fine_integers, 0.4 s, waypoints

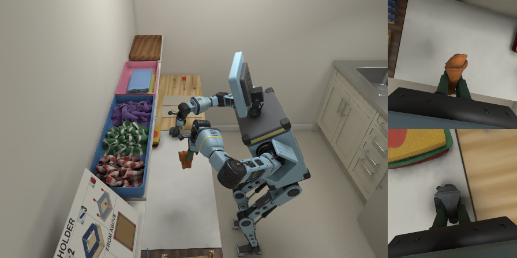R 556 -410 28, 31 0 -95, -1 -100 0, 21. L 481 153 307, 30 0 -95, 0 -100 0, 16. Base. Camera 516 1232 1348, -5 -78 -62, -100 4 2
55562,-41033,2845,31025,-228,4920,2069,48089,15324,30732,31037,31,4782,1609,0,0,0

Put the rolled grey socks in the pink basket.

55063,-41011,4845,31104,-272,4885,1931,48129,15219,30770,31028,-165,4774,1417,56,11,-10
